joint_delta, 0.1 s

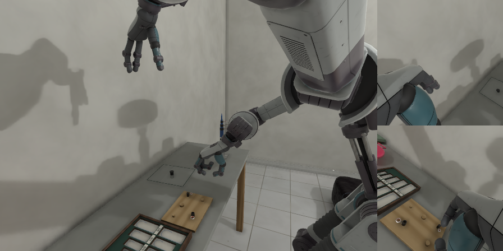R joints 78 14 -91 126 20 -91 81, 439 213 158, 1 8 -100, 91 42 4, 15, tips 24 34 133, 26 83 135, 9 54 93. L joints 31 111 17 119 101 -72 34, 544 425 638, 0 0 -100, -100 0 0, 119, tips 21 14 152, 30 -130 154, 6 -130 154. Torso joints 497. Camera -7 860 622, 63 -73 -28, -77 -64 -5

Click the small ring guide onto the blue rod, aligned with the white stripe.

R467437471440447470546501t500500500i500499500m500500500 L501499500500500500500500
